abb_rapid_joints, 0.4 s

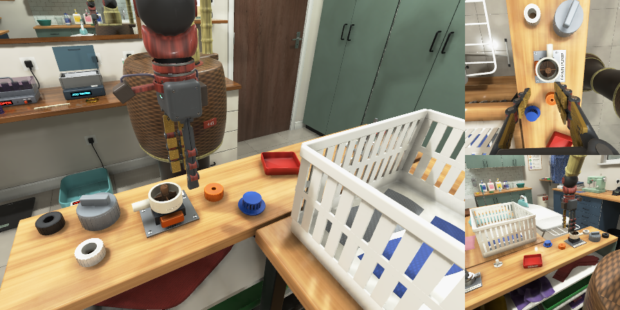R joints 34 20 33 91 1 35 -108, 496 -310 117, 0 1 -100, -96 30 0, 55. Torso joints 371. Camera 835 -527 391, -60 61 -52, 71 71 1
MoveAbsJ [34.1,20.5,33.1,91.3,1.3,35.1,-107.9], vmax, fine, tool0;
g_MoveTo 55.2;
Set_torso [370.6];

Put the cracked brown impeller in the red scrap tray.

MoveAbsJ [38.6,20.8,33.3,91.1,0.4,34.8,-111.7], vmax, fine, tool0;
